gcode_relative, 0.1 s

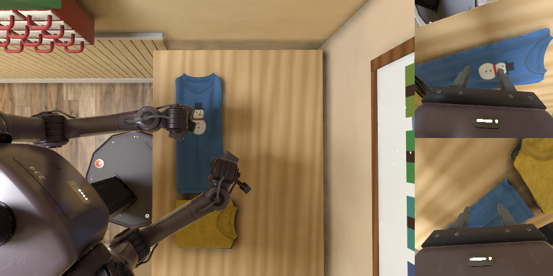R 397 -234 886, -1 0 -100, -98 -21 1, 62. L 404 -41 882, 3 -5 -100, 89 46 0, 62. Base. Camera 425 -166 2092, 0 4 -100, 73 -68 -2

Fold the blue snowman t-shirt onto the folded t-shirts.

T1 G91 G1 X4.6 Y7.9 Z-1.8 A0.3 B0.1 C2.2 S62.1
T2 G91 G1 X-3.5 Y-1.4 Z-2.5 A-0.2 B-0.2 C1.4 S61.9
